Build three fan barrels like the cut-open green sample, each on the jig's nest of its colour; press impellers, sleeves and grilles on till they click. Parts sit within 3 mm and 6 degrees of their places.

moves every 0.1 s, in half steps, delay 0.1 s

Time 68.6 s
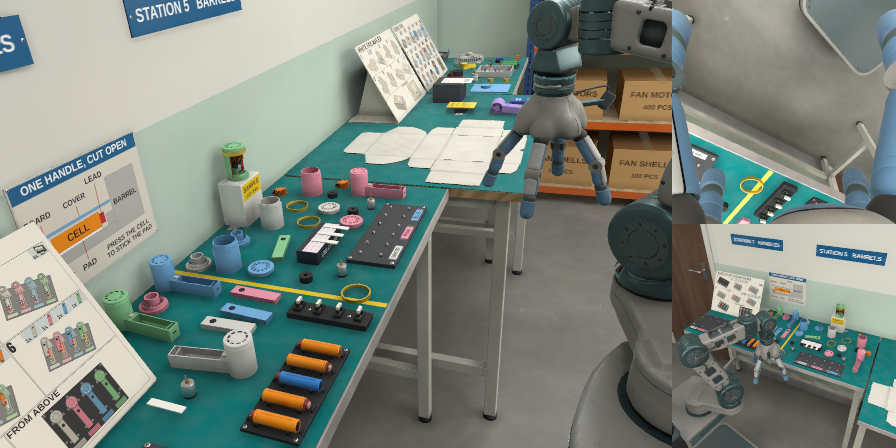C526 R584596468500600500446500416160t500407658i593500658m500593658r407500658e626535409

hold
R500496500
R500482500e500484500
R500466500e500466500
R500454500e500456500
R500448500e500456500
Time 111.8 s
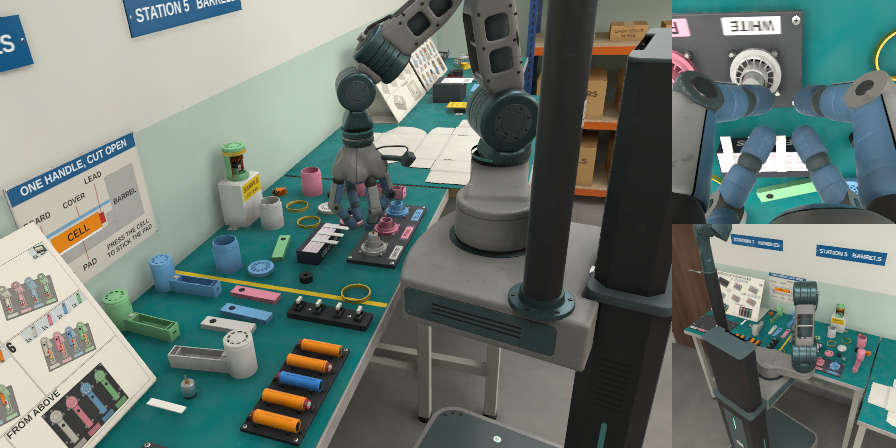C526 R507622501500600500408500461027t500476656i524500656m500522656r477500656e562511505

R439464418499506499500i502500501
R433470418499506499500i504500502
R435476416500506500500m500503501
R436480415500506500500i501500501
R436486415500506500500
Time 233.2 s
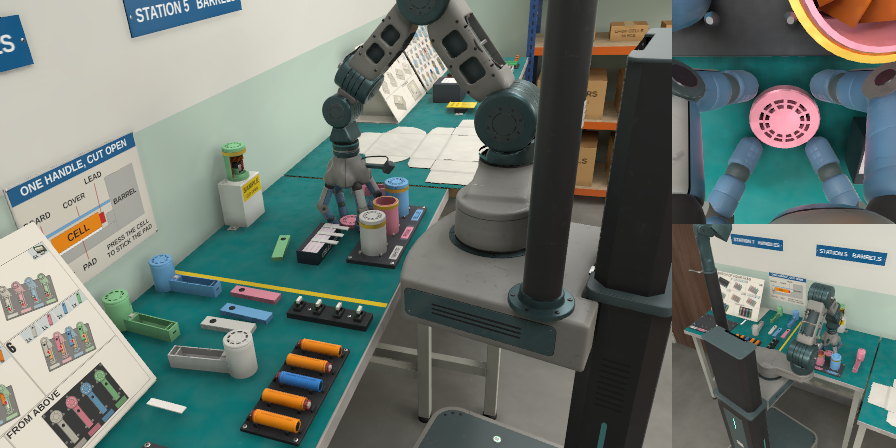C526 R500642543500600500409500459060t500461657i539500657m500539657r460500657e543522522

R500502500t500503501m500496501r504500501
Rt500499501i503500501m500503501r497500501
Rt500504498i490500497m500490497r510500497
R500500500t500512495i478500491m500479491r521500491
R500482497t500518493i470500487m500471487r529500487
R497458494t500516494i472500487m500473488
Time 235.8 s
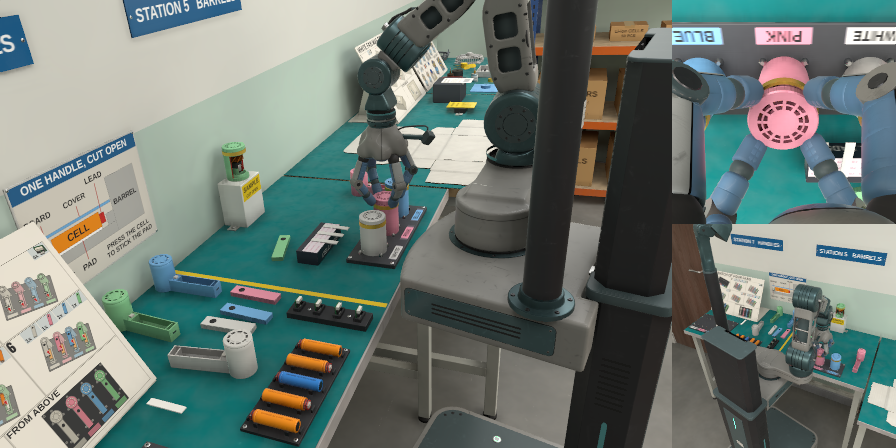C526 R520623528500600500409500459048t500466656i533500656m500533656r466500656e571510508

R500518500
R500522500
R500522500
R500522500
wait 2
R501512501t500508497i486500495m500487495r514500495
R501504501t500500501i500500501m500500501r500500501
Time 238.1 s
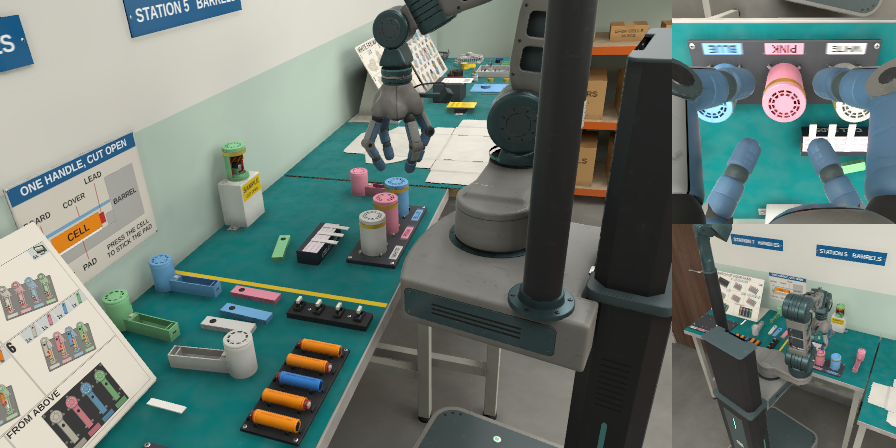C526 R528600525500600501409500459065t500458657i542500657m500542657r458500657e590510500

R500500500
hold
hold
hold
hold
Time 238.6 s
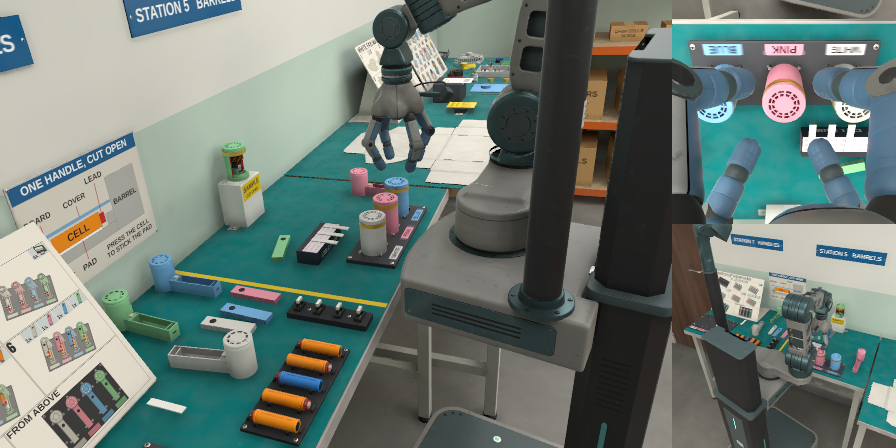C526 R528600525500600500409500459065t500458657i542500657m500542657r458500657e590510500

hold
hold
hold
hold
hold
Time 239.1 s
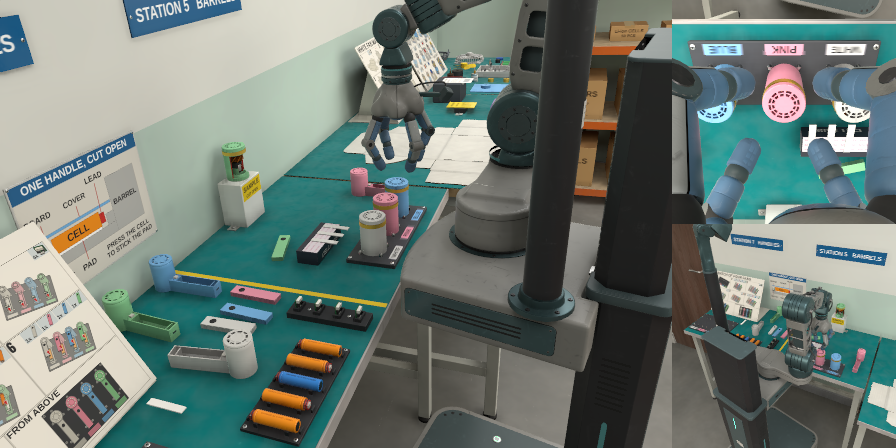C526 R528600525500600500409500459065t500458657i542500657m500542657r458500657e590510500

done
